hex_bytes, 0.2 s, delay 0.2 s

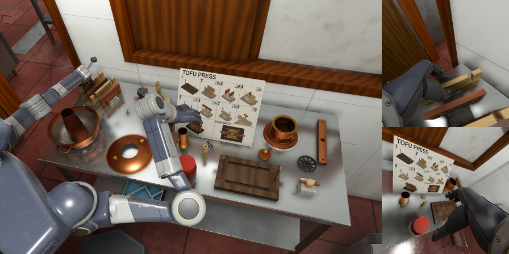R -46 795 623, 0 100 3, 79 -2 62, 96, tips 15 -12 123, 21 106 124, 4 106 125, -13 107 122, -28 104 102. L -601 1092 1184, 19 93 32, 86 0 -52, 8, tips 15 -34 124, 24 -57 125, 6 -56 126, -9 -40 59, -21 -40 53. Base. Camera 1179, -1 79 61, 100 2 0

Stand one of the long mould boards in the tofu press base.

8008008008008008000008008008008008008008008008008008008008008008008608026FA7F080A819FFF8008008008008008008008008007F47F67ED7FC7F37F0800800800
